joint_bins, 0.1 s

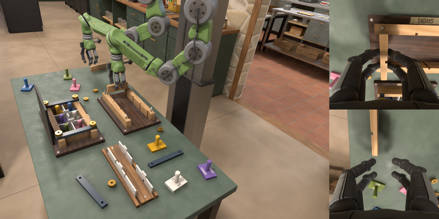R joints 54 -24 72 56 134 130 -24, 312 -507 87, 1 1 -100, -24 97 1, 35, tips 19 -26 146, 18 26 147, -18 26 146, -18 -26 147. L joints -56 -6 35 88 111 158 77, 297 -123 98, 0 0 -100, 1 100 0, 10, tips 18 12 146, 18 -14 146, -18 -13 146, -18 13 146. Torso joints 817. Base. Camera 756 907 697, -51 -66 -55, -82 56 9

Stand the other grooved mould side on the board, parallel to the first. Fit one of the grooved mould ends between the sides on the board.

138 126 128 128 131 124 129 71 128 128 128 128 128 128 128 128 128 128 128 128 128 128 128 128 128 128 128 0 128 128 128 128 128 128 128 128 128 128 128 128 128 128 128 128
